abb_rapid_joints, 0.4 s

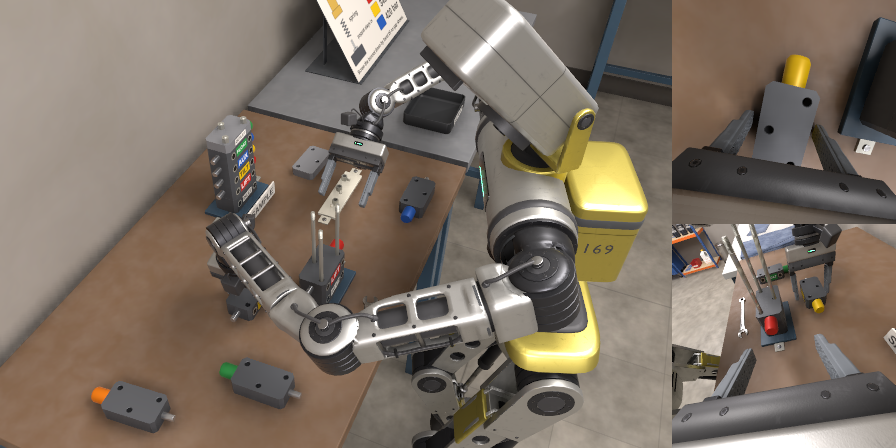R joints -10 82 -8 130 -62 36 -56, 348 -180 971, 28 80 -54, 94 -33 0, 79. L joints 71 11 -78 63 -100 83 -59, 514 10 866, -7 -19 -98, -95 33 0, 79. Torso joints 424. Base. Camera 287 821 1856, 5 -72 -69, -100 -8 0
T_ROB_R: MoveAbsJ [-9.5,82.4,-8.3,129.6,-62.3,36.3,-55.9], vmax, fine, tool0;
T_ROB_R: g_MoveTo 78.9;
T_ROB_L: MoveAbsJ [70.6,11.1,-77.6,63.3,-100.4,82.8,-59.4], vmax, fine, tool0;
T_ROB_L: g_MoveTo 78.9;
Set_torso [423.7];
Set_base [0.0,0.0,0.0];

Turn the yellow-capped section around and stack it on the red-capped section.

T_ROB_L: MoveAbsJ [63.2,16.0,-65.9,57.7,-84.9,78.8,-76.6], vmax, fine, tool0;
Set_base [-0.2,0.0,0.0];
